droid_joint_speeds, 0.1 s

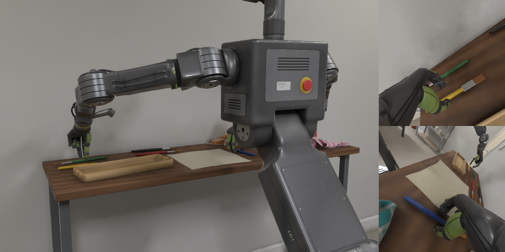R joints 52 43 -61 77 100 -73 -74, 481 -199 15, -1 0 -100, -9 100 0, 30, tips 15 24 124, 24 69 126, 6 69 125, -10 40 66, -22 39 60. L joints 66 67 -81 75 72 -39 21, 560 476 49, 0 0 -100, -100 -9 0, 30, tips 15 -24 124, 24 -70 126, 6 -69 125, -10 -40 66, -21 -39 60. Torso joints 405. Base. Camera -835 729 376, 88 -45 -16, -46 -89 0

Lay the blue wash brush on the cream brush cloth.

[0.00, 0.00, 0.00, 0.00, 0.00, 0.00, 0.00, 0.69, -0.010, 0.003, 0.000, 0.000, 0.000, 0.000, 0.000, 0.000, 0.000, 0.000, 0.000, 0.000, 0.000, 0.000, 0.000, -0.04, -0.02, -0.01, -0.03, -0.01, 0.04, 0.00, 0.69, 0.000, 0.000, 0.000, 0.000, 0.000, 0.000, 0.000, 0.000, 0.000, 0.000, 0.000, 0.000, 0.000, 0.000, 0.000, 0.000, 0.000, 0.000, 0.00]
